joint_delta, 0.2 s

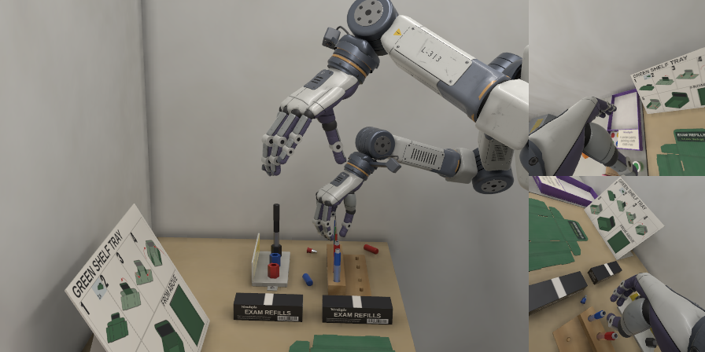R joints -35 31 38 130 50 -71 -6, 332 -431 152, 1 0 -100, 100 4 0, 20, tips 15 30 124, 24 65 125, 6 65 125, -10 40 65, -22 39 58. L joints 91 12 -66 83 53 -98 61, 625 -8 452, 0 0 -100, -100 0 0, 96, tips 15 12 123, 21 -106 124, 4 -106 125, -13 -107 122, -28 -104 102. Torso joints 852. Base. Camera 1090 915 718, -38 -88 -27, -92 40 0

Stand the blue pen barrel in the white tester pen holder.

R493484485492485521488506t500496501i500502501m500502500r500500501l500500501 B500500500
